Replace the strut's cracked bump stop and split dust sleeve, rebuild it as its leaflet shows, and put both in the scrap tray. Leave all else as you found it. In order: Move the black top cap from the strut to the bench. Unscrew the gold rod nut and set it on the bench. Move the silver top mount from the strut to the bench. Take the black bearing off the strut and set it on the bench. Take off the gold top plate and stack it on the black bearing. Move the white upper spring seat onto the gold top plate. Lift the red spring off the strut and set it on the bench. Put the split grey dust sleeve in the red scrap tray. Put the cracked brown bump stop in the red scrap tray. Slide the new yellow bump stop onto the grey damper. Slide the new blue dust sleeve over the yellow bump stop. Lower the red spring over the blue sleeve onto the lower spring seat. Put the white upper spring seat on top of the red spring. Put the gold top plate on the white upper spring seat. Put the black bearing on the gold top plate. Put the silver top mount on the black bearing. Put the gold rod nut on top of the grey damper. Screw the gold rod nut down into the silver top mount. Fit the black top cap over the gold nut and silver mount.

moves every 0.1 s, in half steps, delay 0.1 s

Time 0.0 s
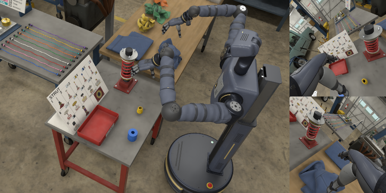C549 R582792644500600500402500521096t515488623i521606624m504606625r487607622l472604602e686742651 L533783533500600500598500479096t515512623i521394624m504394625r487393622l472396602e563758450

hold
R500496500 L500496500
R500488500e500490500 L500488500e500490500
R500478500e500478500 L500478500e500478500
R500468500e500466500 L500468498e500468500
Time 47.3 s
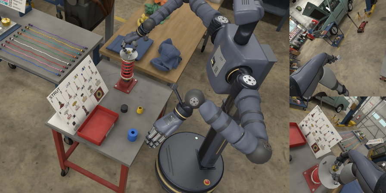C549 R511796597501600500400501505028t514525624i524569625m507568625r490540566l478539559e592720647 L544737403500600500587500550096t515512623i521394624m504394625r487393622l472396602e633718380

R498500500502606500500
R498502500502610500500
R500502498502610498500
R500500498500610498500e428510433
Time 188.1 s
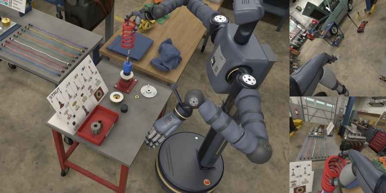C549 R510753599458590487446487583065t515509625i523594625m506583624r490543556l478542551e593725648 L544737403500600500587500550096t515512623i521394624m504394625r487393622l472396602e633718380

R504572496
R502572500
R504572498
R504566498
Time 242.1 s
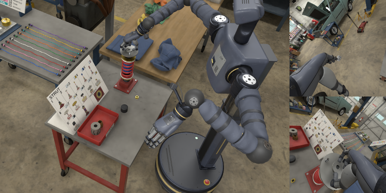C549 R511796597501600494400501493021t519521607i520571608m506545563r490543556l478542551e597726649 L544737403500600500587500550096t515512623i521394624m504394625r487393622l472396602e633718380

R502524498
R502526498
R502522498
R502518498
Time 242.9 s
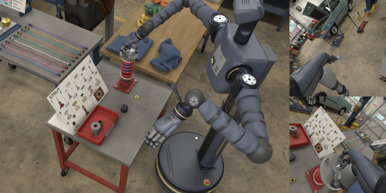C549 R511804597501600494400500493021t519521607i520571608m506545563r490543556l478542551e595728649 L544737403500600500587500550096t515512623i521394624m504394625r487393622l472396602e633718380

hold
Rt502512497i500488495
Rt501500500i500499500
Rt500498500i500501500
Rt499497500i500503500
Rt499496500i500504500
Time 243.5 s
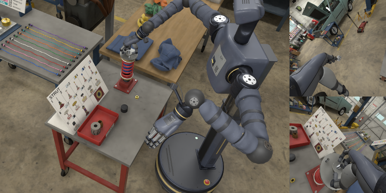C549 R511804597501600494400500492023t519521607i520572608m506545563r490543556l478542551e595728649 L544737403500600500587500550096t515512623i521394624m504394625r487393622l472396602e633718380

Rt498493503i499508502m500499503r500499502l500499501
R500502502t498493503i497508501m500500505r500497503l501498505
Rt497494503i496508501m500499510r500498506l500499504
Rt497495502i496505500m500500508r500499504l501498504
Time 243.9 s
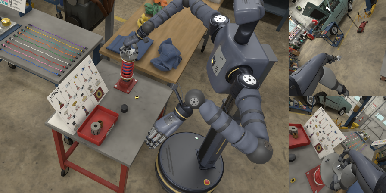C549 R511803597501600494400500492031t517515608i519578609m506544565r490542557l478541552e595728649 L544737403500600500587500550096t515512623i521394624m504394625r487393622l472396602e633718380

Ri496503500m500501508l500499504
R500498502i497501500m500501507r500500502l501499504
R502484502t498497502m500500507r500500502
R500462502i500498500r500500502
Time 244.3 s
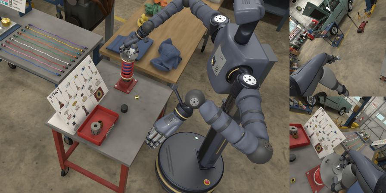C549 R511803597501600494400501493037t515512610i515583609m506544575r490541562l478539558e595728649 L544737403500600500587500550096t515512623i521394624m504394625r487393622l472396602e633718380

R500442500t501503498i500497500m500499499r500500502l500500501
R500438500m500499496r500500502
R500450500r500500502
R500468500i500499500m500500497
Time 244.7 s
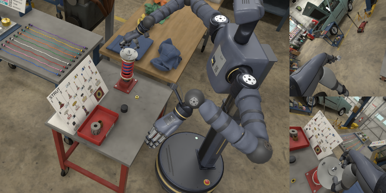C549 R511792597501600494400501493034t515513609i515581609m506544577r490540565l478539559e598725650 L544737403500600500587500550096t515512623i521394624m504394625r487393622l472396602e633718380

R500488500
hold
hold
hold
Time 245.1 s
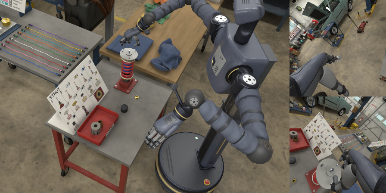C549 R511788597501600494400501493033t515514608i515580609m506544574r490540566l478539559e598724650 L544737403500600500587500550096t515512623i521394624m504394625r487393622l472396602e633718380

Rt501500501i500501502m500500501
Rt502496507i501506509m500501512
Rt503488514i502516515m499513534
Rt499479513i506522512m499544547
Rt499480508i506515506m500558538
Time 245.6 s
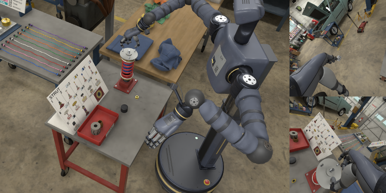C549 R511788597501600494400501493049t518506619i516592622m505548598r490540566l478539559e598724650 L544737403500600500587500550096t515512623i521394624m504394625r487393622l472396602e633718380

Ri506505502m501548518
Rt499494499i503503499m501526502
hold
hold
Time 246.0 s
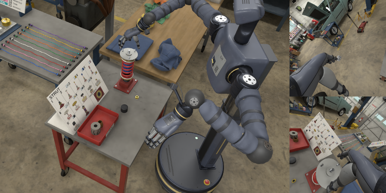C549 R511788597501600494400501493096t516489623i523602625m506604626r490540566l478539559e598724650 L544737403500600500587500550096t515512623i521394624m504394625r487393622l472396602e633718380

Rt500499500i501504499
Rt500499500
hold
hold
hold
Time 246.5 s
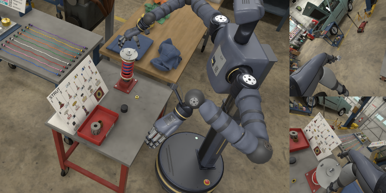C549 R511788597501600494400501493096t515488623i524605625m506606625r490540566l478539559e598724650 L544737403500600500587500550096t515512623i521394624m504394625r487393622l472396602e633718380

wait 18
R502498498t500502501i500499501m500499500
R509492487t500514502i500490501m500491500
R519486472500498500500t500516501i500488501m500488500e496488500
R536488445502496500500t500513501i500488500m500488500e494494497
R549494426502496500500i500490500m500488500e488502495
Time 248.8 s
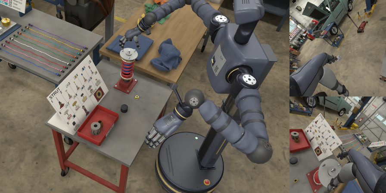C549 R513787594501600494400501492085t515497624i524596626m506598625r490540566l478539559e598723650 L544737403500600500587500550096t515512623i521394624m504394625r487393622l472396602e633718380

R552508425502496500500i500489500m500488500e483506492
R547522432502496500500t500501498i500489500m500488500e477508490
R538554441500494500500t500506499i500489500m501488500
R529580455500494500500t500509500i500488500m501488500
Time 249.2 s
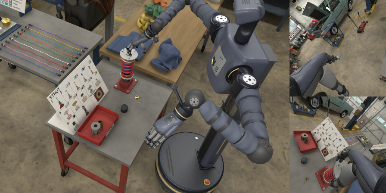C549 R524788579501600496401500489064t515504625i524582626m506584625r490540566l478539559e595724649 L544737403500600500587500550096t515512623i521394624m504394625r487393622l472396602e633718380

R523598466502494498500t500510500i500495500m500493500
R516604475502494500500t500511500i500495500m500495500
R514608481502494500500t500510500m500497500e474544477
R512608485502496500500t500502499i500496499e476546476
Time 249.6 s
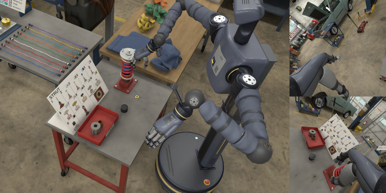C549 R529808571501600497401501485043t515515625i524573626m506573625r490540566l478539559e588733644 L544737403500600500587500550096t515512623i521394624m504394625r487393622l472396602e633718380

R507606489502496502500t501514497i499491498m500491498r500500498l501500499e480550474
R507608493502494502500t500503500i500498500m500499500r500500501l501500500e485554472
R505608494502494500500t501516497i499494499m499494498r500500499l500500499e489556471
R504608496502496500500t499497501i501505501m500504501r500500501l500500501e491560467
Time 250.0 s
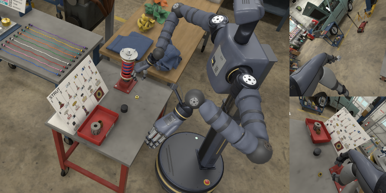C549 R531832568501600498402500481024t516526623i523566624m507566624r490540565l479539559e583744638 L544737403500600500587500550096t515512623i521394624m504394625r487393622l472396602e633718380

R502606498502496502500e493560465
R502602498502494502500e497558466
R500584498i500502500e499550468
R500564500500498502500e503538474
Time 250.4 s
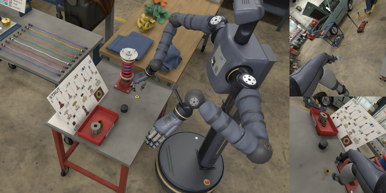C549 R531856567501600500403501477030t515525624i524570625m506570625r490540566l479539560e582756630 L544737403500600500587500550096t515512623i521394624m504394625r487393622l472396602e633718380

R500536500
hold
hold
hold
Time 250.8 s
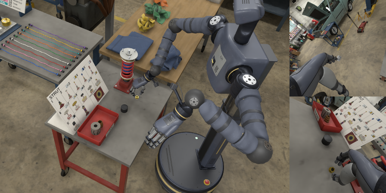C549 R531865567500600500403500476031t515524624i524570625m506570625r490540566l479539560e582762627 L544737403500600500587500550096t515512623i521394624m504394625r487393622l472396602e633718380

hold
R500518500500504500500
R498534500500508500500
R500534500
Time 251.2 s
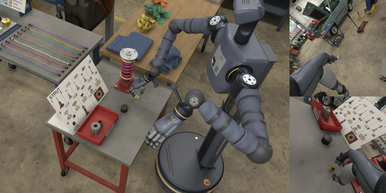C549 R531867567500600500403500478031t515524624i524570625m506570625r490540566l479539560e582763626 L544737403500600500587500550096t515512623i521394624m504394625r487393622l472396602e633718380

R498522500500502500500
R500512500
hold
hold
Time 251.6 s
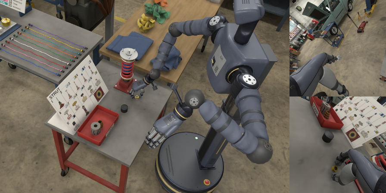C549 R531871567500600500402500480031t515524624i524570625m506570625r490540566l479539560e583767623 L544737403500600500587500550096t515512623i521394624m504394625r487393622l472396602e633718380

hold
Rt500508500i500492500m500492500
Rt500502500i500499500m500499500
Rt501508499i500497500m500496499r500500499l500500499
Rt500504500i500495500m500495500r500500501l501500500
Rt500503500i500495500m500495500l501500500
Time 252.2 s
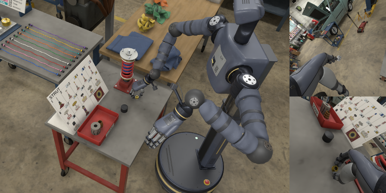C549 R531871567500600500402500480024t515528624i524567625m507567625r490540566l479539560e583767623 L544737403500600500587500550096t515512623i521394624m504394625r487393622l472396602e633718380

Rt500502500i500495500m500496500r500500501
Rt500501500i500499500m500499500
Rt501506498i499498499m500498499r500500498l500500499
Rt501508498i499497499m500497499r500500497l500500497
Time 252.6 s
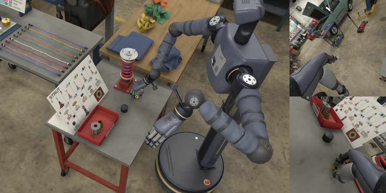C549 R531871567500600500402500480017t515531624i524563626m507562625r490540566l479539560e583767623 L544737403500600500587500550096t515512623i521394624m504394625r487393622l472396602e633718380

Rt501509497i499496498m500496498
Rt501509497i499495498m499495498r500500497l501500497
Rr500500497l501500497
Rt501510497i499494499m499495498
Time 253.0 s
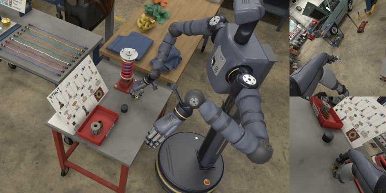C549 R531871567500600500402500480014t515533623i523562625m506561625r490540563l479539556e583767623 L544737403500600500587500550096t515512623i521394624m504394625r487393622l472396602e633718380

Rr500500497l500500498
Rt500510497m500494498r500500497l500500498
R500492500l500500498
R500480500t500511497r500501497l500501498
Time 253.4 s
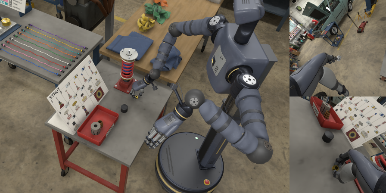C549 R531871567500600500402500480013t515533623i523562625m506561625r491540559l479539553e583767623 L544737403500600500587500550096t515512623i521394624m504394625r487393622l472396602e633718380

R500462500500492500500
R500442502500474500500
R502428502500456500500e482428538
R500418502500440500500t501512496i499494498m500494497r499501499l500501499e474408536
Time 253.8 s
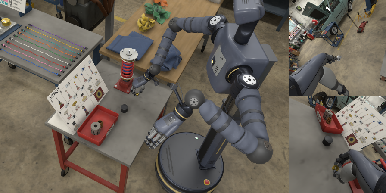C549 R531861567500600500406500467013t515533623i523562625m506561625r491541557l479540552e582761628 L544737403500600500587500550096t515512623i521394624m504394625r487393622l472396602e633718380

R500416502500432498500t501514496i499493498m500493497e466396523
R500416502500432498500r499501499
R500428504500440500500r500502499l500501500
R499450506500458500500
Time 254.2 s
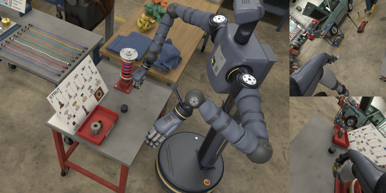C549 R531843568499600500432500427013t515533624i523561625m506561625r490542556l478541551e575740633 L544737403500600500587500550096t515512623i521394624m504394625r487393622l472396602e633718380

R502468504500472498500
R500474504500478498500
R498476502498480500500
R500476502498482498500
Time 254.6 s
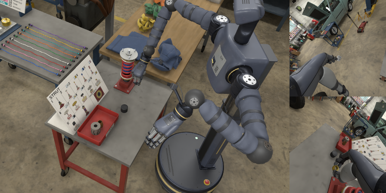C549 R531836568499600500449500414013t515533624i523562625m506561625r490543556l478542551e570726630 L544737403500600500587500550096t515512623i521394624m504394625r487393622l472396602e633718380

R500474500500480498500e491470493
R500468502500474500500e503482506
R501448508500456500500e515474515
R499424514502438500500e517464516
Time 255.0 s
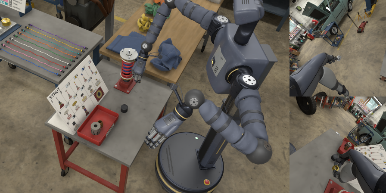C549 R531829569500600499466499406013t515533624i523562625m506561625r490543556l478542551e569720629 L544737403500600500587500550096t515512623i521394624m504394625r487393622l472396602e633718380

R500416518502430498500e517474516
R498414518500428498500e518490518
R496416522500426500500e511502511
R493418525500426500500e502506502
